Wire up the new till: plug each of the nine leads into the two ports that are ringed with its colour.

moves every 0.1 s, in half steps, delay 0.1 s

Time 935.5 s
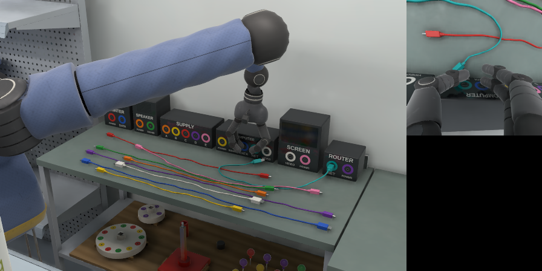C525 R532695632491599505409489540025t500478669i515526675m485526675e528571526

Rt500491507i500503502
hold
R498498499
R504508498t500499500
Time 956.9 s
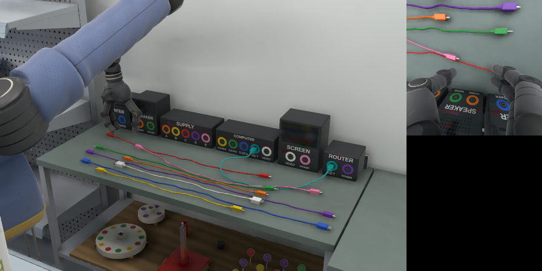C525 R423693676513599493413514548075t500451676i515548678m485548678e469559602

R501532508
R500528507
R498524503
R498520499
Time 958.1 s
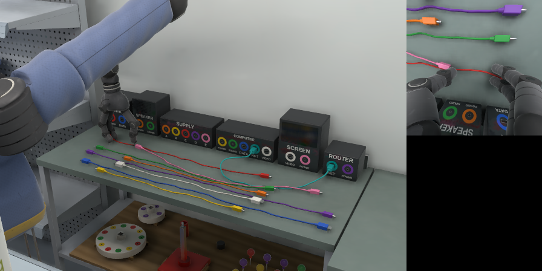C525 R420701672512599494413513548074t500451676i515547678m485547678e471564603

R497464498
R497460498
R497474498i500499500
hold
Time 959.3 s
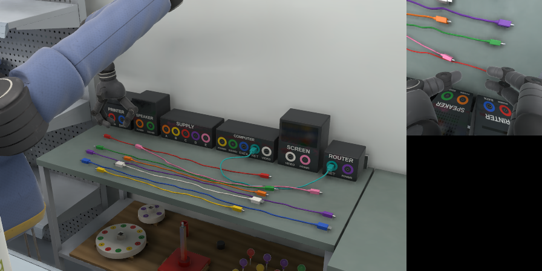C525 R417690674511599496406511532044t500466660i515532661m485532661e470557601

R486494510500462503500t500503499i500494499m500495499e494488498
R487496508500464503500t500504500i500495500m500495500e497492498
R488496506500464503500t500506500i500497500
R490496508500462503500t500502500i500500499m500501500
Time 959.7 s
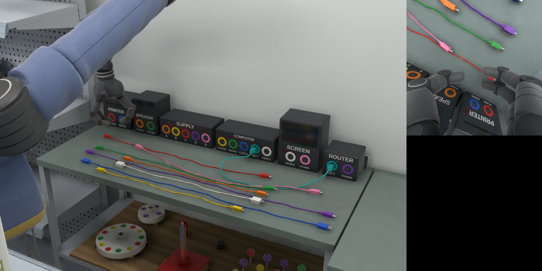C525 R414690676509600499401509505030t500471659i515524660m485524660e468553601

R487498508500462503500t500507498i500496498m500496498
R488498506500464503500t500502500i500499500m500499500
R490498508500464503500t500503498i500497499m500496499
R490498508500464503500t500509496i500492497m500491497e492490501
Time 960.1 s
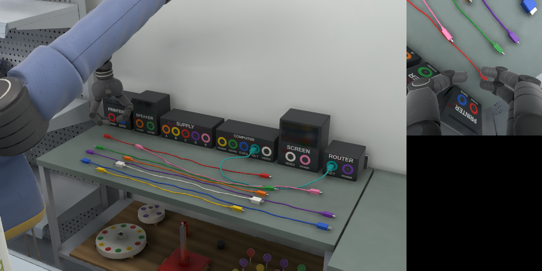C525 R412689678507600501403507477023t500476658i515521659m485522659e467552601

R489500509499464504500t500501500i500499500m500499500
R487500508498464503500t500498503i500503502m500503502
R487502508499464502500t500496503
R487504508499462502500m500503501
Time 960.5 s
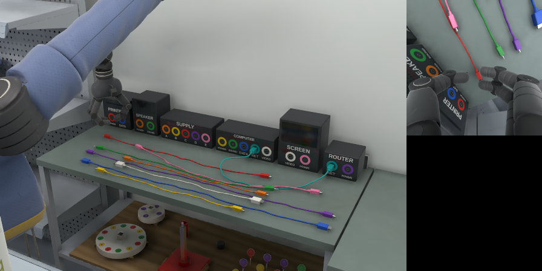C525 R410690679504600502412504452019t500478658i515520659m485520660e465549601

R486506510499462502500
R484510513498464503500
R481516513498464503500
R477532518499466502500e471518524
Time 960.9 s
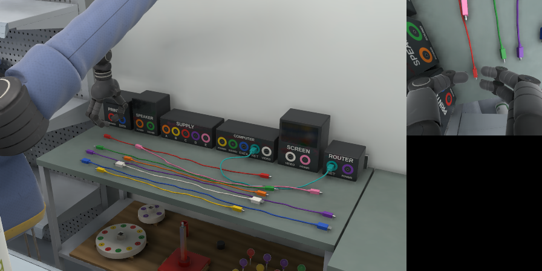C525 R408692682501600501429502430022t500477659i515521660m485522660e462549603

R475542522499470502500e467526530
R480530515499482502500
hold
hold
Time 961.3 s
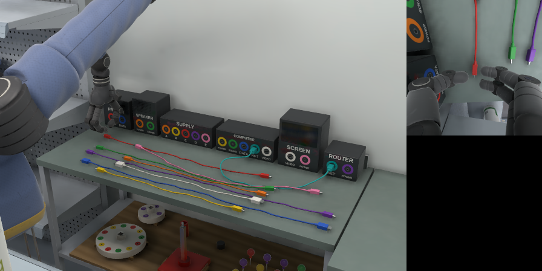C525 R404699685500600500442500419022t500477659i515521660m485522660e456553607

hold
hold
R505514496500496500500
R510528492500492500500
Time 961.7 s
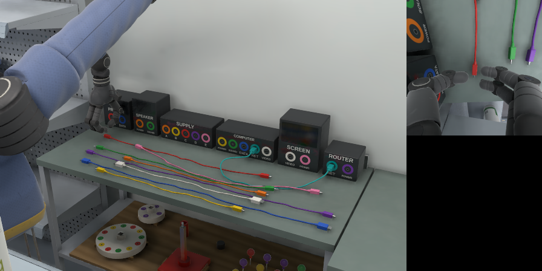C525 R404699685500600500442500418022t500477659i515521660m485522660e456553607

R510534492
R505528496501496498500
R501526498
R498524499500500500500e510534507
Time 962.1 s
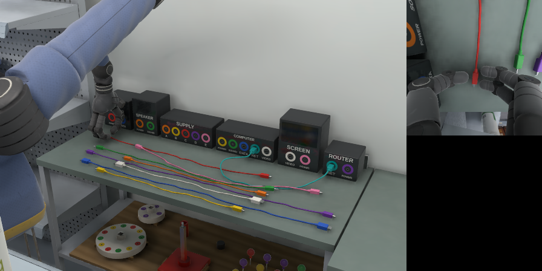C525 R406706684500600500446500416022t500477659i515521660m485522660e457556608

R498514499e511530505
Re505518503
hold
Rt500499501i500501501
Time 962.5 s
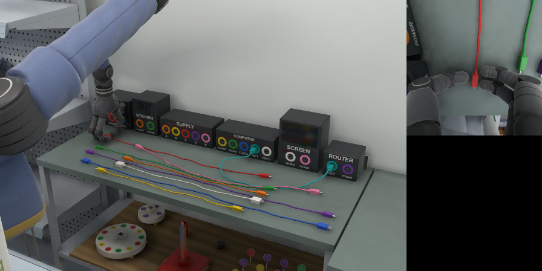C525 R406708684500600500446500416021t500477658i515521659m485521659e459560609

R498504499m500501501
R498498499
R498492499
Ri500501501m500501501
hold
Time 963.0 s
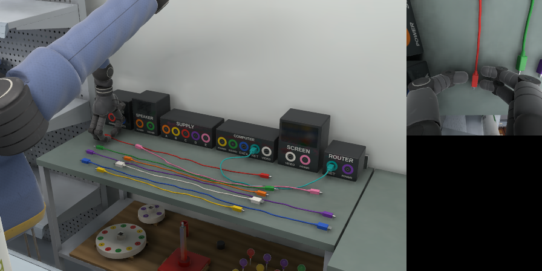C525 R406707684500600500446500416023t500476659i515522660m485522660e459560608

hold
hold
Rt500505500i500495500m500495500
hold
Rt500505500i500494500m500494500
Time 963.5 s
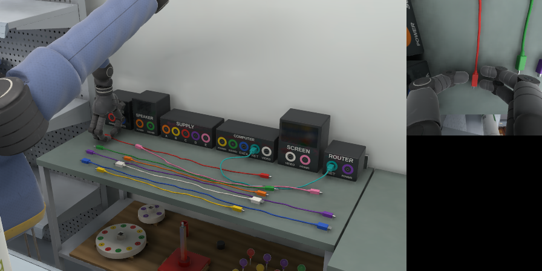C525 R406707684500600500445500416018t500479659i515520660m485520661e459559608

Rt500504500i500494500m500494500
Ri500495500m500494500
Rt500503500i500494500m500494500
Rt500499499i500494499m500500499
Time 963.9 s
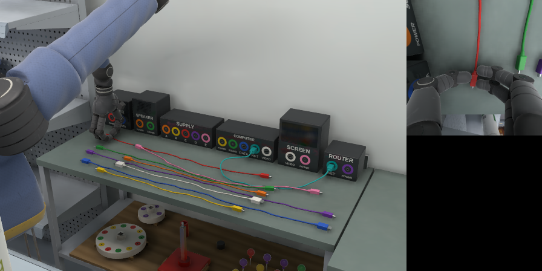C525 R406707684500600500445500416008t500483659i515513660m485514661e459559608

Rt500500499i500499499m500498499
Rt500509495i500493496m500491496
Rt500518489i500487492m500484491
Rt500523485i500482489m500480488
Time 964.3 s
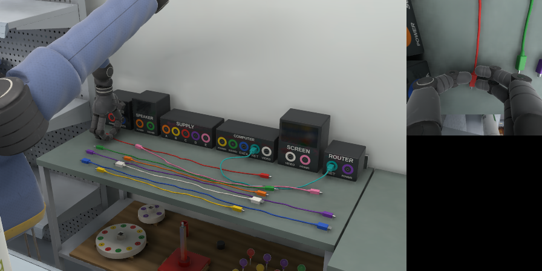C525 R406707684500600500445500416004t500484658i515510659m485512660e459559608

Rt500523484
Rt500523484i500482489m500480488
hold
Rt500523484m500479488
hold
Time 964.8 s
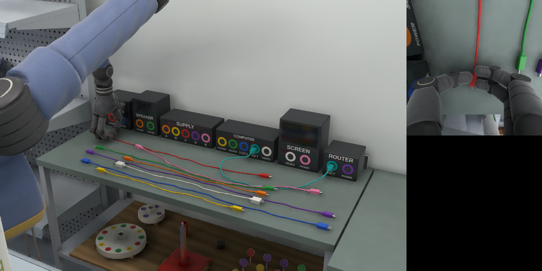C525 R406707684500600500445500416003t500485659i515510660m485512660e459559608

hold
R498496499
R498494499
R498486499
R498478499
R498470499
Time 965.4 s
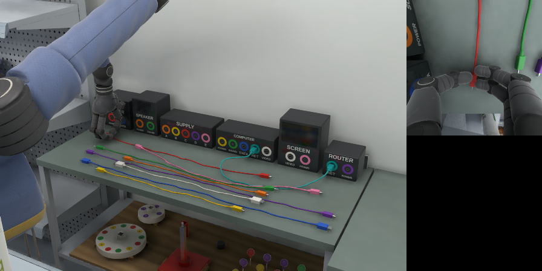C525 R406706684500600500445500416003t500485659i515510660m485512661e459559608

R498466499
R498466499
R498470499
R496482499
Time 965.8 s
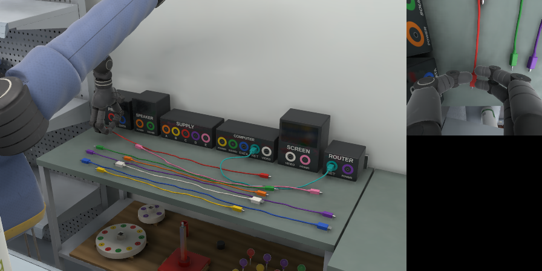C525 R406700684500600500445500416003t500485659i515510660m485512661e460555606

R497492500
hold
hold
R491458496500506500500
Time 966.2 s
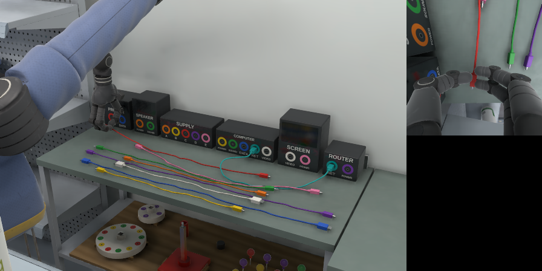C525 R406698684500600500445500416003t500485659i515510660m485512661e459553606

R483420496500512500500e494456484
R480398493500516500500e490442479
R479396492498518499500
R480396493498518499500
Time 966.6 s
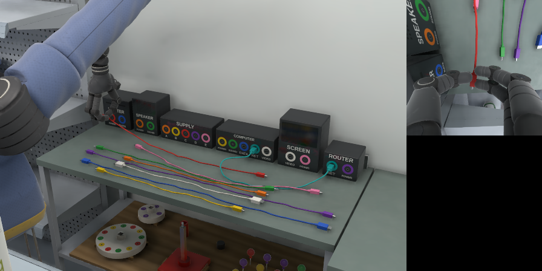C525 R404684684500600501440500420003t500485659i515510660m485512661e459545602

R481398496500516500500
R481396496500516500500
R480396493497518500500e482448477
R477398494497520500500e479450478
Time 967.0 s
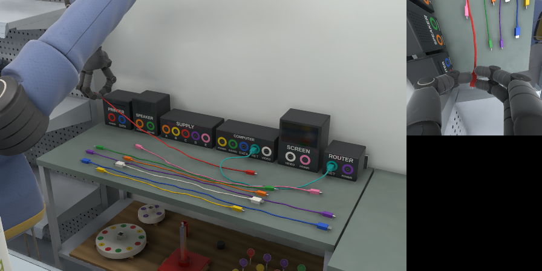C525 R400663683500600501430501429003t500485659i515510660m485512661e458534597

R476406493498522499500e481460482
R479436492498528499500e490480490
R479472492500534500500e496502502
R482506495500538500500e504522512
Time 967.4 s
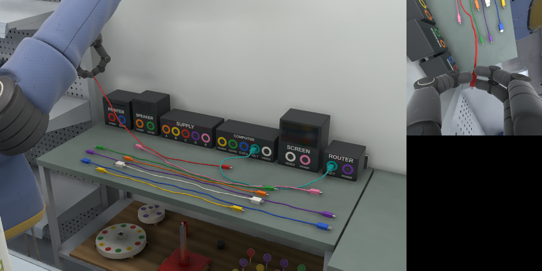C525 R396644681500600500419500442003t500485659i515510660m485512661e454525592

R485528494500538500500e509532518
R483546493499538502500
R483554493500536500500
R486560492500536500500
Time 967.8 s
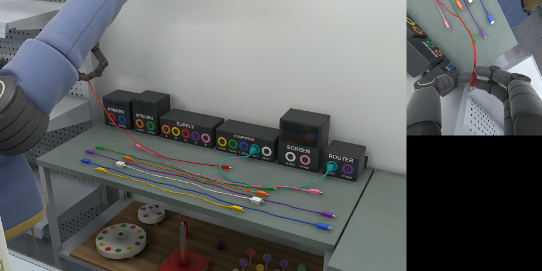C525 R393649680500600500406500467003t500485659i515510660m485512661e456530595

R488560496500538500500
R492562501500538500500
R494562505498536499500e502554528
R498562513497536500500e498552528
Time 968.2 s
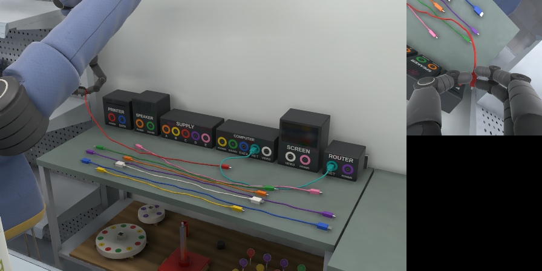C525 R391662680500600500400500494003t500485659i515510660m485512661e458541601

R500564522497538500500
R504568532497538500500
R510568541497536500500
R514570546497534500500
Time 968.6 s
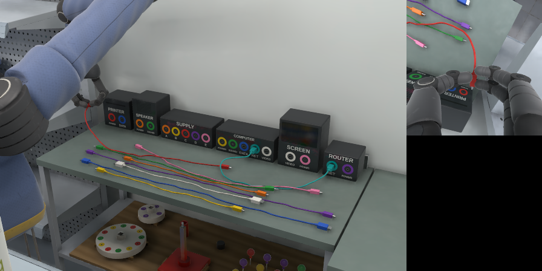C525 R391676684500600497402500521003t500485659i515510660m485512661e457553607

R514572546499530502500
R513568541499520502500e488560524
R513556531500510500500
R506532516
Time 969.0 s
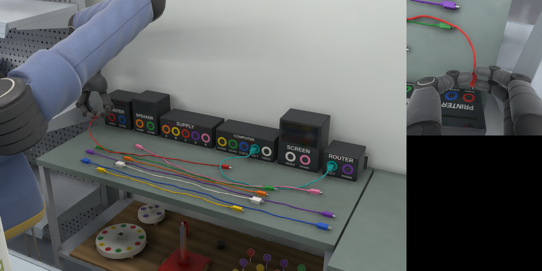C525 R394692694497600494409500541003t500485659i515510660m485512661e455568613

R501510506
hold
hold
hold
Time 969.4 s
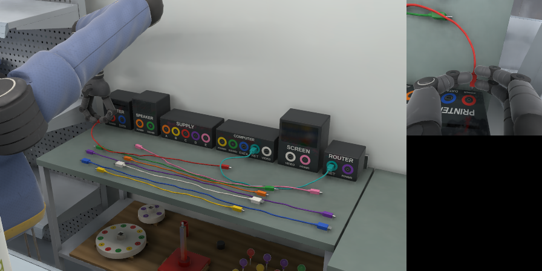C525 R395696696498600495409500543003t500485659i515510660m485512661e453571615

hold
R500498497
hold
hold
hold
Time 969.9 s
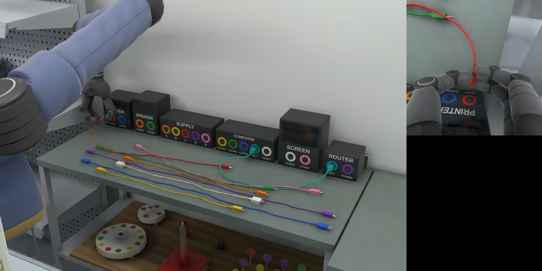C525 R395696696498600495409500542003t500485659i515510660m485512661e454571614

R504496508
R510494517
R514494522500502500500
R514494522
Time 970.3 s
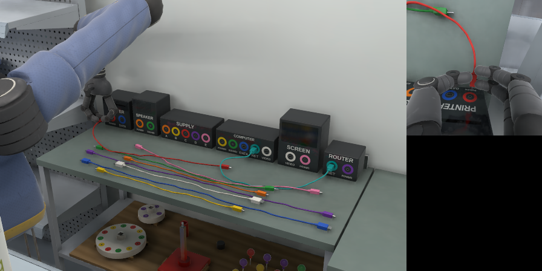C525 R397696698498600495409500542003t500485659i515510660m485512661e453571615

R512496518503502500500
R508498513
R504502508
R503506507
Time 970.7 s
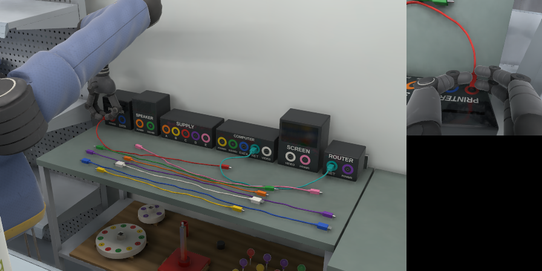C525 R400696702497600496410500544003t500485659i515510660m485512661e452571615

R504508505
R502508504
R502506504
R500504503
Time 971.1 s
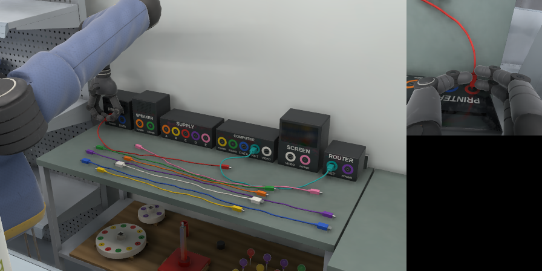C525 R400698703497600496410500544003t500485659i515510660m485512661e452573616

R503500500
R504498498
R499496502
R494496505
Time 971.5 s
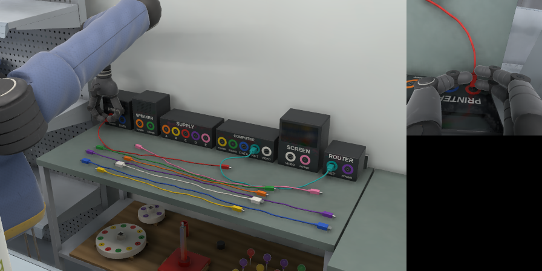C525 R401698704498600496410500543003t500485659i515510660m485512661e452574616

R497496505
R503496502t500524483i500481488m500478487
R505496503500500500500
R507496505
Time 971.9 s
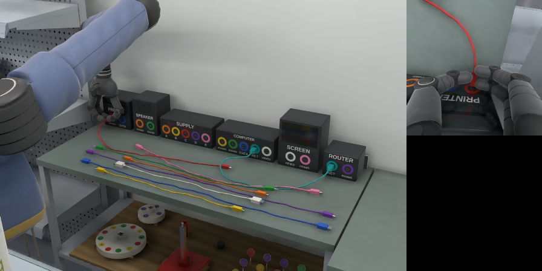C525 R401698704497600496410500544003t500485659i515510660m485512661e451574616

hold
hold
R505496506
R508496510
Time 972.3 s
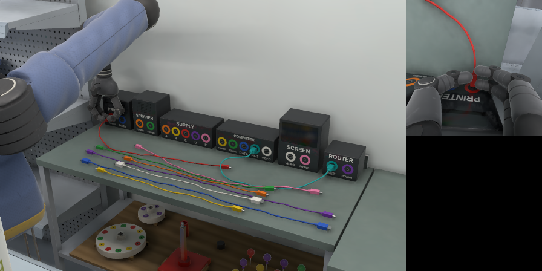C525 R401698705497600496410500543003t500485659i515510660m485512661e451574617

R509496511503500500500
R511496512504500498500
R509496511
R511494512
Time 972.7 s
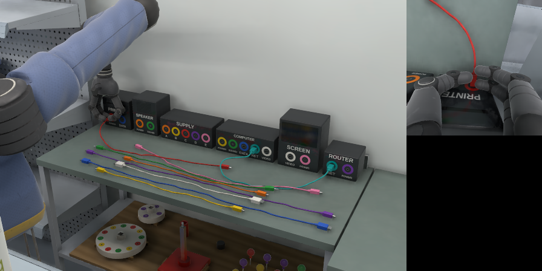C525 R402699706498600497409500542003t500485659i515510660m485512661e450574617

R511494512
R510496514500504500500
Re491498503
hold
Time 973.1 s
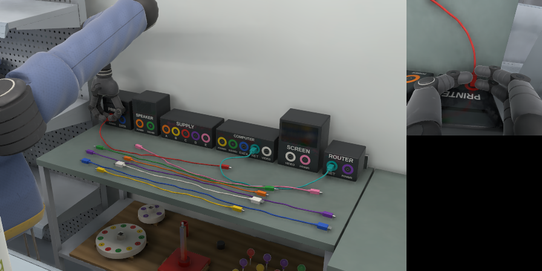C525 R402699706499600497409500543003t500485659i515510660m485512661e450574617

hold
R507496507
R502496501t500517488i500488491m500485490
R498496499t500503496i500501497m500499496
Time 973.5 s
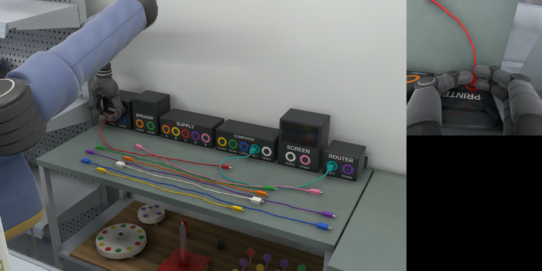C525 R402699706499600498410500543003t500485659i515510660m485512661e450573617

R497494498t500492501i500511500m500508499
R497492498t500491501i500512500m500510499
R497486498t500491501i500511501m500510500
R498480499t500496499i500504500m500507500
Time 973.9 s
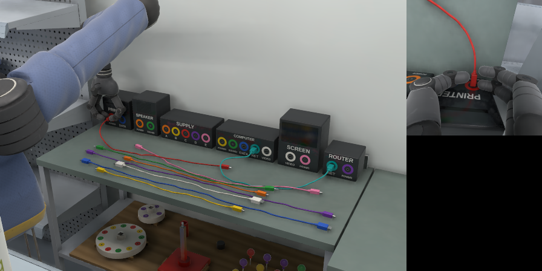C525 R402698706499600497410500543019t500478659i515520660m485520660e450573616

R499474494500500500500t500500499m500504500
R500462478500494500500t500501500m500502500
R505452462500486500500m500499500
R516458453500476500500m500497500
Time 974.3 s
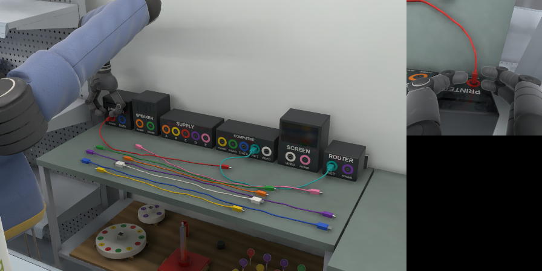C525 R402692703499600498409500541024t500476659i515522660m485525660e452569615

R526472452500468500500
R530486457500464500500
R532494461500464500500e527470475
R532498464500464500500e526474477
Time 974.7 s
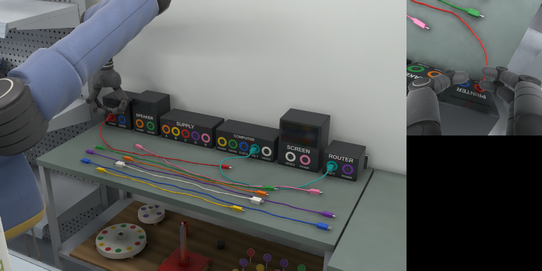C525 R407687694499600498402500518023t500477659i515522660m485522660e460561608

R532496464501462498500
R534498462500462500500
R532498464500464500500
R531498463500464500500
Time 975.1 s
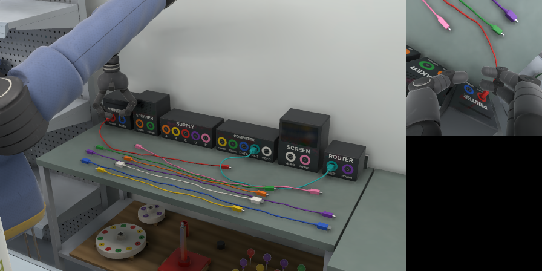C525 R415687686500600499400500491023t500477659i515522660m485522660e466555602

R531498463500464500500
R532500464500464500500
R532500464500464500500e524480473
R532504461500464500500e521480473
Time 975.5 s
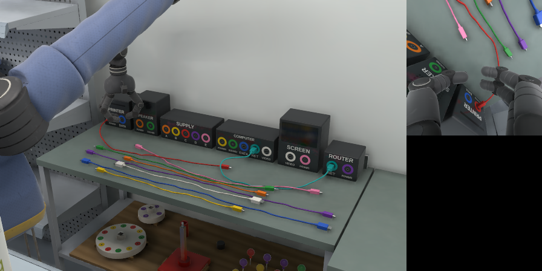C525 R422687679500600499406500465023t500477659i515522660m485522660e473551596

R534510458501464498500
R538520456501464498500
R542532451500464500500
R537542450499468502500
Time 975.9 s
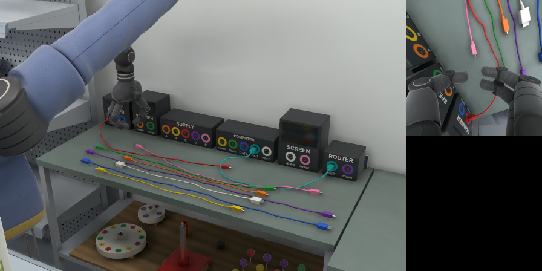C525 R430691670500600500419500441023t500477659i515522660m485522660e478547590

R534546455500476500500
R518528474500488500500
R505510489
Re495498504
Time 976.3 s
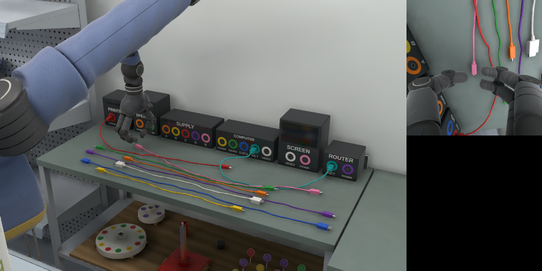C525 R436699662499600500429500430023t500477659i515522660m485522660e485550585

hold
hold
R507510497500488500500
R512522494501476498500
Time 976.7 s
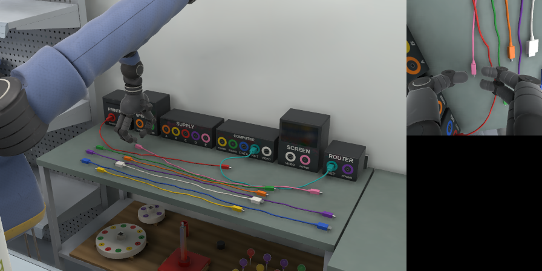C525 R436699662500600500429500430023t500477659i515522660m485522660e485549585

R512528494501478498500
R505524496500488500500
R501522498500494500500
R498520499
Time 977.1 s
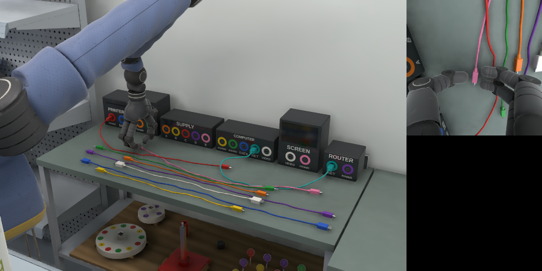C525 R439704661500600500439500421023t500477659i515522660m485522660e485551586

R497512498
hold
hold
hold
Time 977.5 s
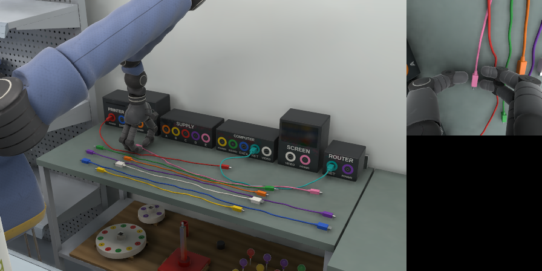C525 R439707661500600500439500420023t500477659i515522660m485522660e486553587

R497498500t500505500i500496500m500495500
hold
Ri500496500m500495500
Rt500503500i500496500m500495500
Rt500503500i500496500m500495500
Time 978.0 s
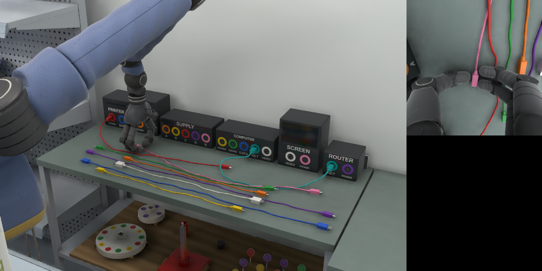C525 R439707661500600500439500420014t500481659i515518660m485517660e486553587

Rt500503499i500496500m500495500
Rt500504499i500496500m500495500
Rt500499500i500496501m500501500
Ri500495501m500501500
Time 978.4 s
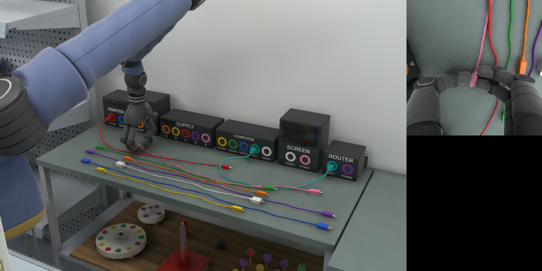C525 R439707661500600500439500420006t500484659i515514660m485513660e486553587

Rt500504497i500497498m500495498
Rt500510495i500495496m500491496
Rt500509496
Rt500509496i500495497
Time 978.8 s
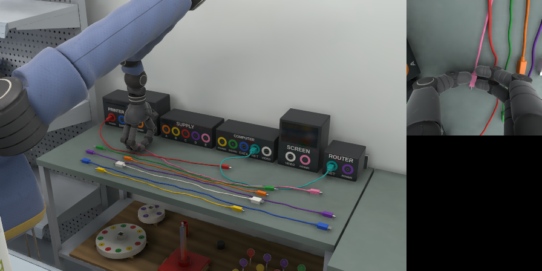C525 R439707661500600500439500420005t500484658i515511660m485512660e486553587

Rt500509495m500492496
Rt500510495i500494497m500491496
hold
Rt500511494i500493496m500490495
Ri500492496
Rm500489495
R498496499t500512493i500491495
R498490499m500488494
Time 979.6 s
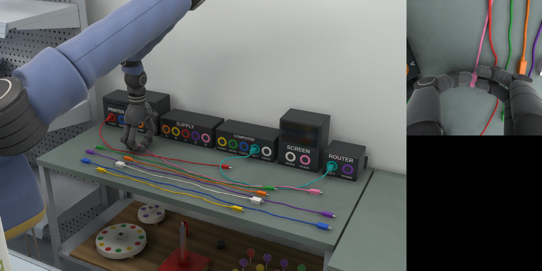C525 R439707661500600500439500420004t500485659i515511660m485512660e486553587

R497482500t500513493
R497474500t500514492i500490494
R496468499
R497466498t500514491i500489494m500486493
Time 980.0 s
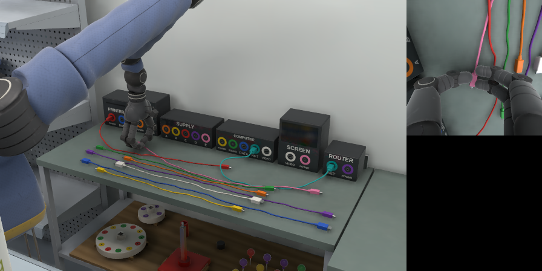C525 R439704661500600500439500420004t500485659i515511660m485512661e486551586

R497466500t500515491e495480494
R499474502i500488493
R497486500t500516490m500485492
hold
